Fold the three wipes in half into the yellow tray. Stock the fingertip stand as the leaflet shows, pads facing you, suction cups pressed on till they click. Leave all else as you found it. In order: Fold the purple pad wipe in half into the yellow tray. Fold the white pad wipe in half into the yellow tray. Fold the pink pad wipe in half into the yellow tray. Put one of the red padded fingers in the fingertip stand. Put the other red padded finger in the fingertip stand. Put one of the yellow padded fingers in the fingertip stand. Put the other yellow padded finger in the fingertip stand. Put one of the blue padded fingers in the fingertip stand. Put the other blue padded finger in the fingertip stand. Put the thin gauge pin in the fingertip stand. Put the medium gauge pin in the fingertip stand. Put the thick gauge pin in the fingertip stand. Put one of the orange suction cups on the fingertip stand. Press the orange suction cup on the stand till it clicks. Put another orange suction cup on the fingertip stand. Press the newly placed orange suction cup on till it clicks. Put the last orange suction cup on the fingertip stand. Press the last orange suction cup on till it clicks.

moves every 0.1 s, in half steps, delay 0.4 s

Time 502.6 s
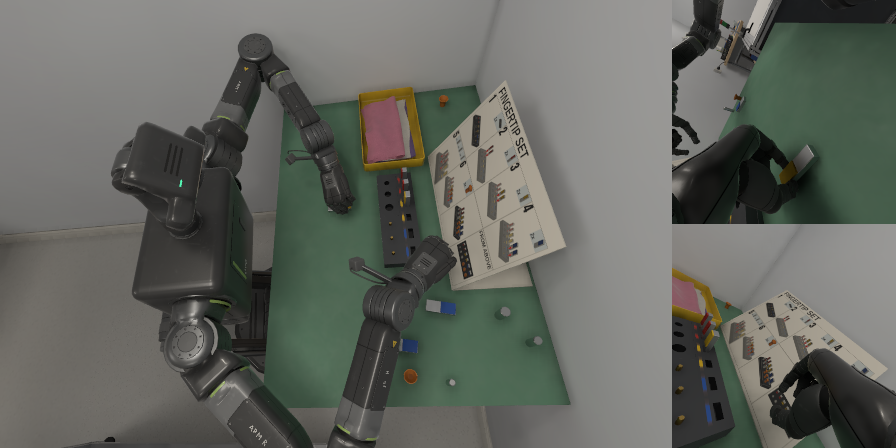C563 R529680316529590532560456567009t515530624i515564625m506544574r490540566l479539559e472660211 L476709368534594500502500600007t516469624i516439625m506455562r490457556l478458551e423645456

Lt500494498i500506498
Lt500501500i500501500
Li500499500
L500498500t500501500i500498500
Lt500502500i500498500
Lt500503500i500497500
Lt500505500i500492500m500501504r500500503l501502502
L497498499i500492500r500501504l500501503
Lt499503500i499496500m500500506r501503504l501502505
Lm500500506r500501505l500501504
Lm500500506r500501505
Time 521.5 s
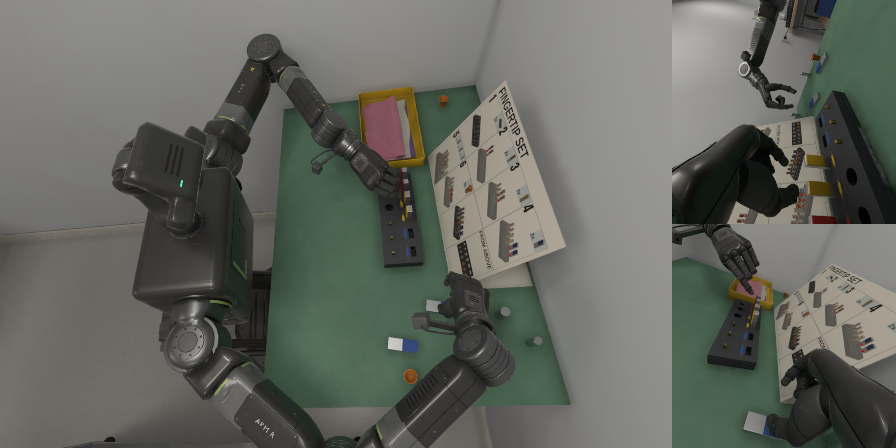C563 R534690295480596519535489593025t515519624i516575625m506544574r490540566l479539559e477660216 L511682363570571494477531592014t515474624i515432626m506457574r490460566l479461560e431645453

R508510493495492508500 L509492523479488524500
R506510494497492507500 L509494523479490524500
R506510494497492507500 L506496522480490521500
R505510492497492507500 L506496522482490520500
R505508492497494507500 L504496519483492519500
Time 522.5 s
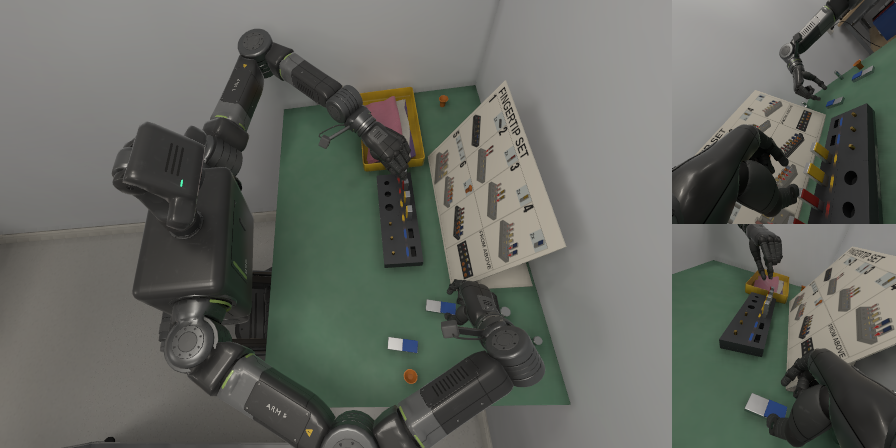C563 R537696291467594510523498597025t515519624i516575625m506544574r490540566l479539559e483660226 L514681373540588476447544573014t515474624i515432626m506457574r490460566l479461560e425641454

R501502497498496501500 L501498509493496509500
L501498506496498505500
hold
L499498498498500501500
hold
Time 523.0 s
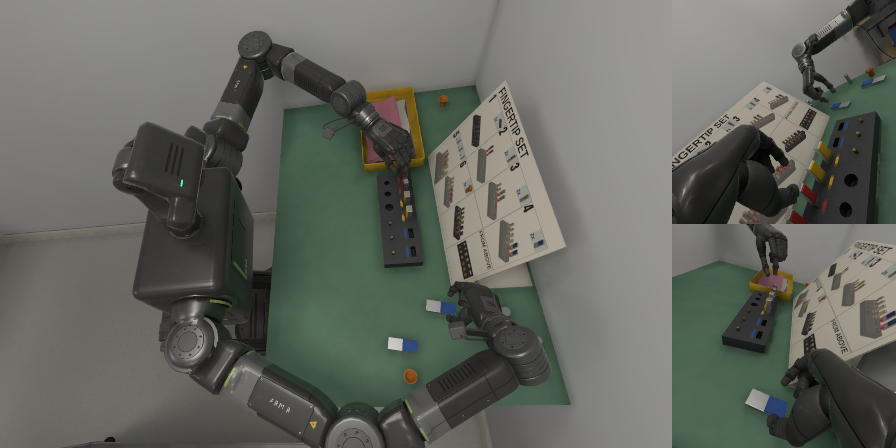C563 R538698290464593507519500598025t515519624i516575625m506544574r490540566l479539559e485660230 L515681376532590470439544565014t515474624i515432626m506457574r490460566l479461560e425643455

hold
hold
hold
R499502498
R500506500501500502500
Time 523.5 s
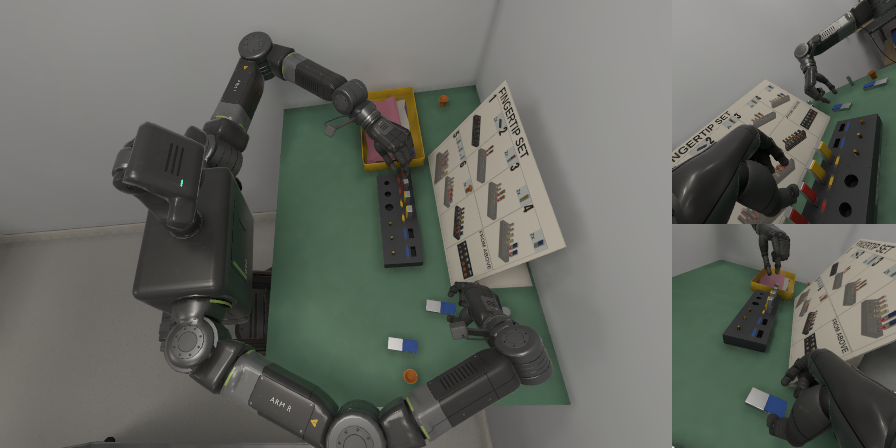C563 R538698290464593507518500598025t515519624i516575625m506544574r490540566l479539559e485660230 L516681376531590468438544565014t515474624i515432626m506457574r490460566l479461560e425643455

R501510502
R501512502
R503512501
R502510499
R500508500
R500510500
R501510502
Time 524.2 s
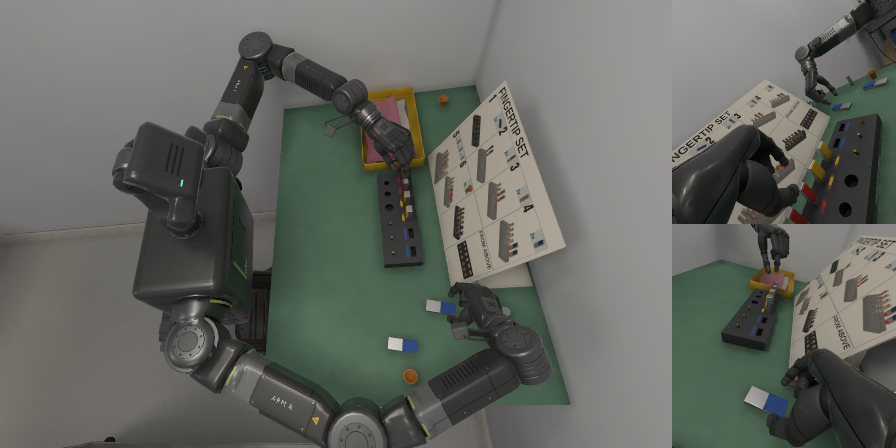C563 R539700291463593507519500598025t515519624i516575625m506544574r490540566l479539559e486661231 L516681376531590468438544565014t515474624i515432626m506457574r490460566l479461560e425643455

R503510501
R502510499
R500512500
R500512500
R500510500
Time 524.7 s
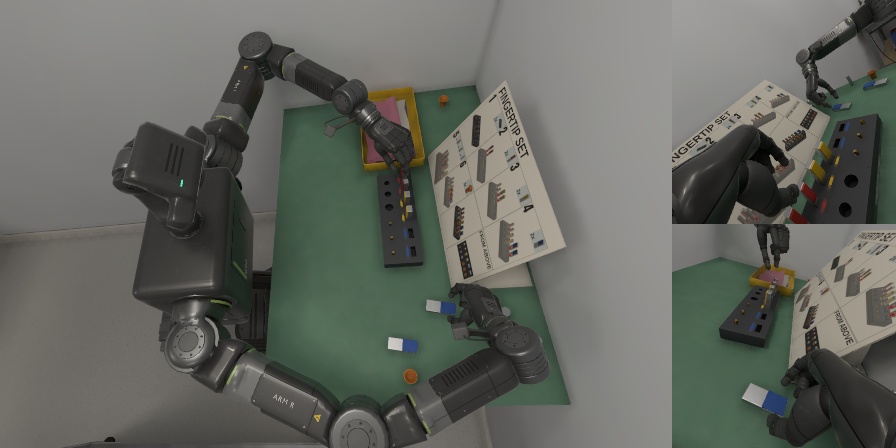C563 R540703291463593507518500598025t515519624i516575625m506544574r490540566l479539559e486663232 L516681376531590468438544565014t515474624i515432626m506457574r490460566l479461560e425643455

R500510500
R498510501
R497510499
R497510499
R499508498
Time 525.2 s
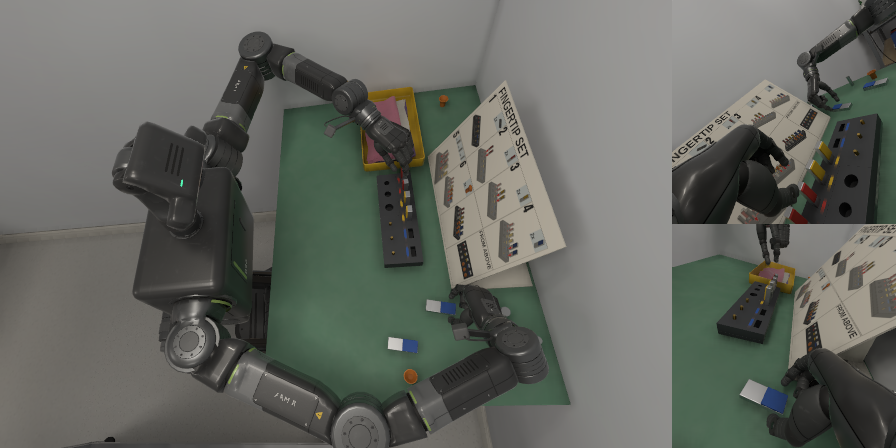C563 R540706291463593507518500598025t515519624i516575625m506544574r490540566l479539559e486664233 L516681376531590468438544565014t515474624i515432626m506457574r490460566l479461560e425643455

R499506498
hold
hold
R497498499
hold
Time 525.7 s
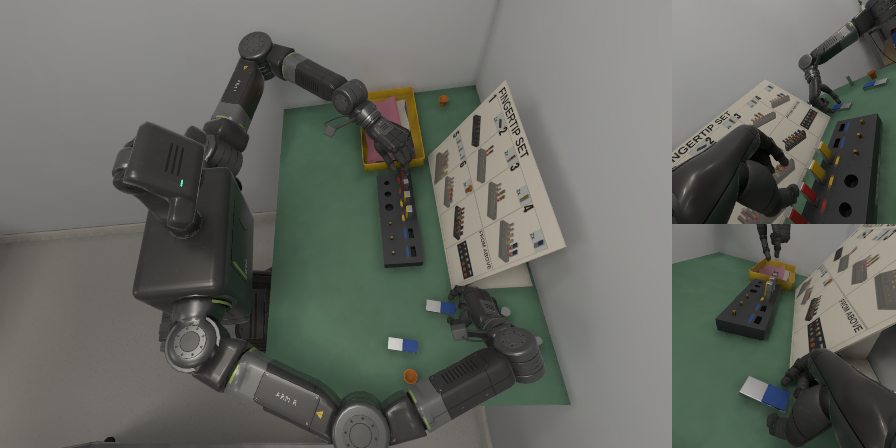C563 R540709291463593507518500598025t515519624i516575625m506544574r490540566l479539559e486665233 L516681376531590468438544565014t515474624i515432626m506457574r490460566l479461560e425643455

hold
Rt500504500i500496500
hold
Rt500504500i500496500
Rt500503500i500496500
Ri499496500
Rt499503500i499496500
Ri500496500
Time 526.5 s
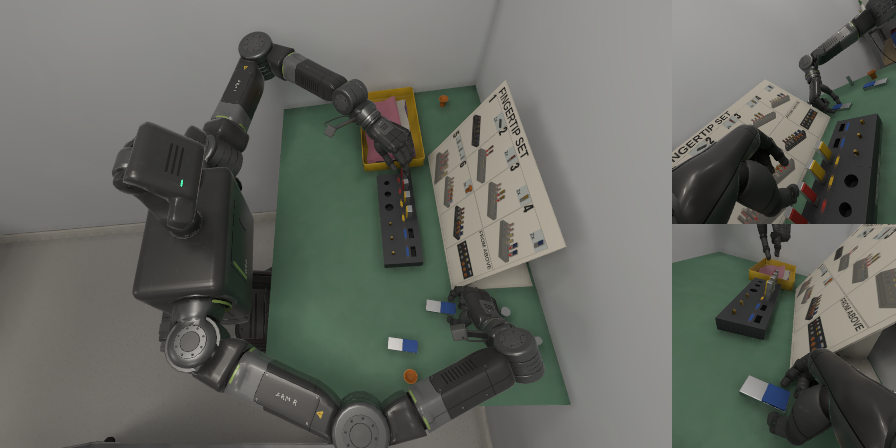C563 R540709291463593507518500598021t515522624i516572625m506543574r490540566l479539559e486666233 L516681376531590468438544565014t515474624i515432626m506457574r490460566l479461560e425643455

Rt500503500i500495500
Rt500503501i500499500
Rt500499500i500498499
Rt501504499i501494498m500500499r500500499l500500499
Rt501509497i501489497m501500497r500500497l500500497
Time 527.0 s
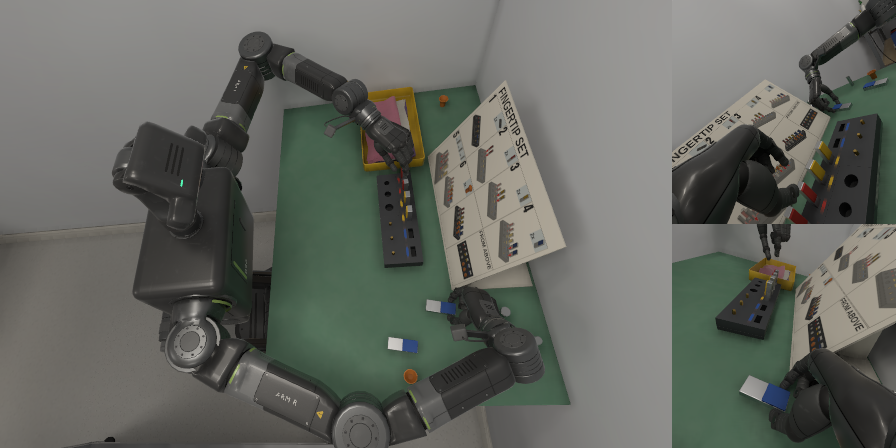C563 R540709291463593507518500598014t515526624i515567626m506543574r490540566l479539559e486666233 L516681376531590468438544565014t515474624i515432626m506457574r490460566l479461560e425643455

Rt501513497i501488497l501500497
Rm500500497r500500497
Rm500500497r500500497l501501498
Rm500500497l500500498
Rm500500497r500500497l500500498
Rm500500497l500500498
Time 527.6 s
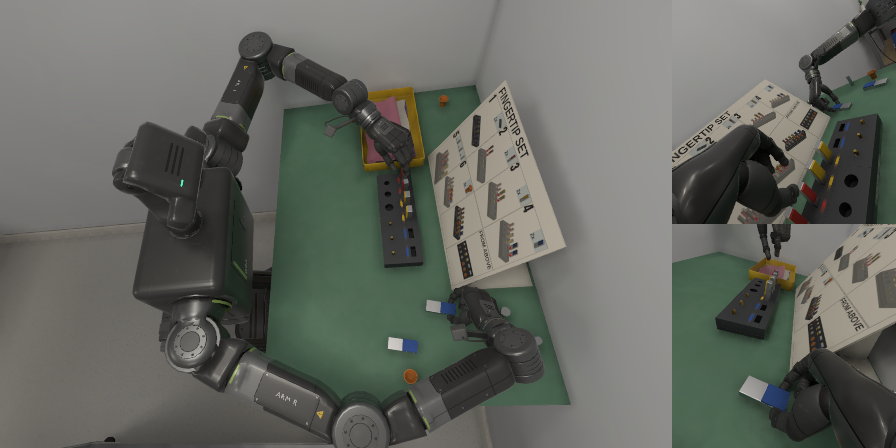C563 R540709291463593507518500598012t515527624i515565625m507543571r490540563l479539557e486666233 L516681376531590468438544565014t515474624i515432626m506457574r490460566l479461560e425643455

Rm500500497r500501497l500501498
hold
Rm500501498l500501498
Rm500501498r499501498
hold
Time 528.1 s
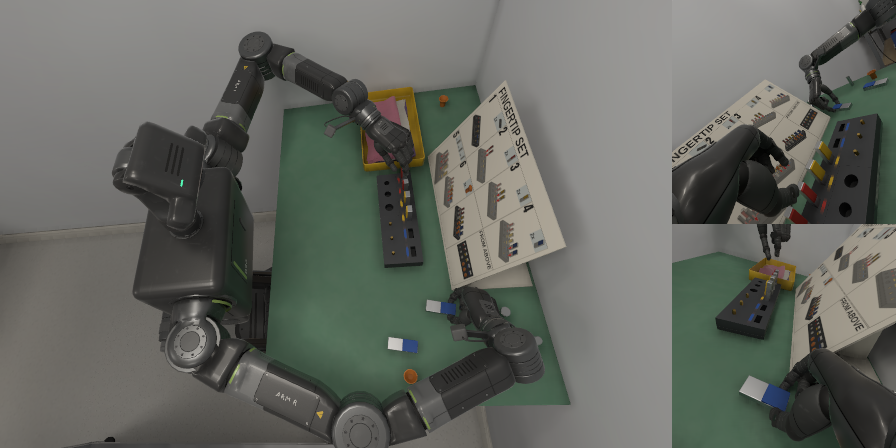C563 R540709291463593507518500598012t515527624i515565625m507544566r490540559l479540553e486666233 L516681376531590468438544565014t515474624i515432626m506457574r490460566l479461560e425643455

hold
Rr500502499l500501500
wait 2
R496484498
R493470497
R491456496e498476489
R487452498501500497500e498472485
R483446503499500491500
R477444509499498482500
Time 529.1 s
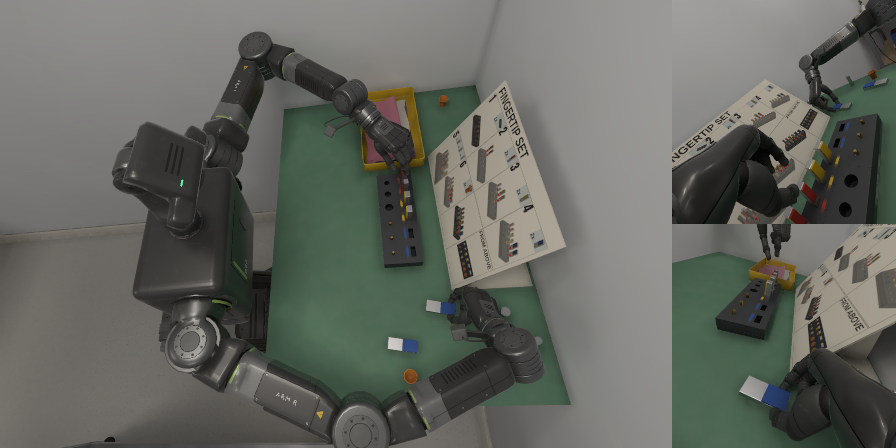C563 R540709291463593507518500598013t515527624i515565625m507545563r490543556l478542551e486666233 L516681376531590468438544565014t515474624i515432626m506457574r490460566l479461560e425643455

R473450516498498473500
R470460520498496469500
R468468521498496466500
R469470523498496466500
R469472523498496466500
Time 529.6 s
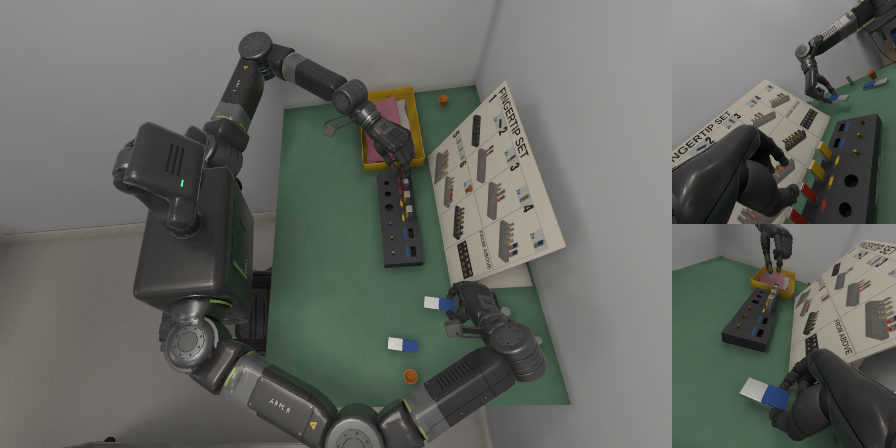C563 R538697292468595506518499598013t515527624i515565625m507545563r490543556l478542551e484660228 L516681376531590468438544565014t515474624i515432626m506457574r490460566l479461560e425643455

R469474523498496466500
R471476522498496466500
R471476522497496467500e482482478
R472478524496498465500
R472480528496498465500
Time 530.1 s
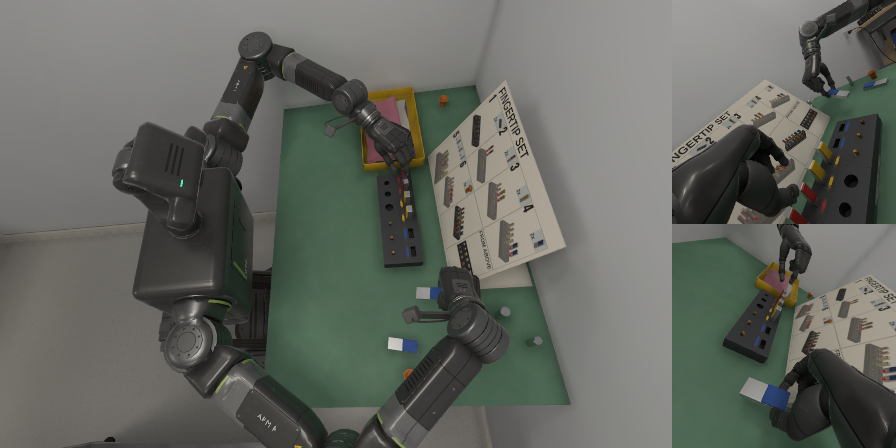C563 R532690297495600504514497599013t515527624i515565625m507545563r490543556l478542551e478657218 L516681376531590468438544565014t515474624i515432626m506457574r490460566l479461560e425643455

R474486530498496466500
R477486532498496466500
R478490534497496467500
R479492536496496465500
R480496540497496464500
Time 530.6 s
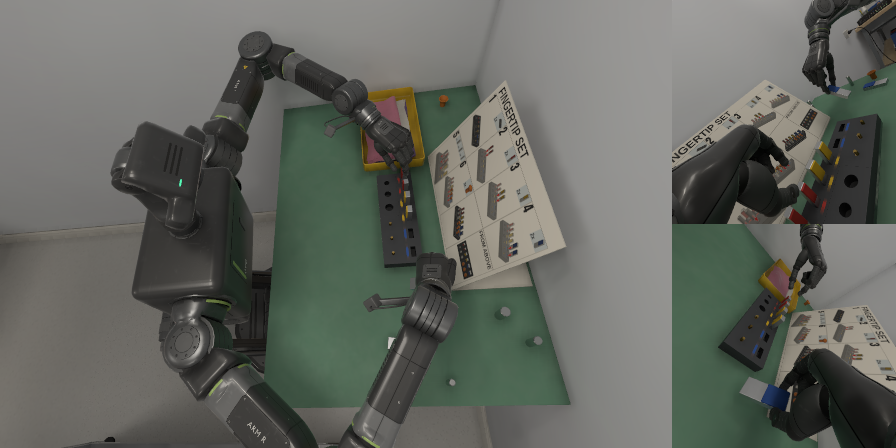C563 R526685304527596501510496599013t515527624i515565625m507545563r490543556l478542551e474653213 L516681376531590468438544565014t515474624i515432626m506457574r490460566l479461560e425643455

R482498541497496464500t500512497
R482500541498496466500
R482498541497496467500e518504522
R482498541497496467500e521506527
R482498541496496465500e523512531
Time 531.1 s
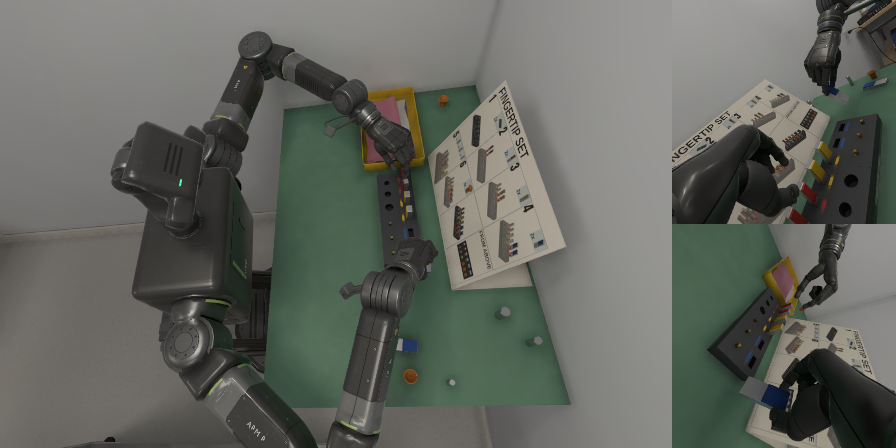C563 R522683312553585500506496600013t515527624i515565625m507545563r490543556l478542551e476653215 L516681376531590468438544565014t515474624i515432626m506457574r490460566l479461560e425643455

R485502541497496464500e523520535
R485502541498496466500
R488506542498498469500
R491506543497498472500
R494510541499498475500
